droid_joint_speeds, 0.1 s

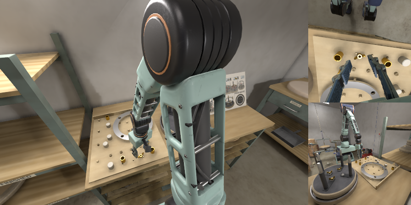R joints -9 13 1 139 3 21 -17, 361 67 74, 10 4 -99, -41 91 0, 53. Torso joints 351. Base. Camera 2 108 681, 75 -25 -61, -31 -95 0

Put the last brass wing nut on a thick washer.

[0.03, 0.19, 0.03, 0.03, 0.01, -0.23, -0.06, 0.62, 0.000, 0.000, 0.000, 0.00]
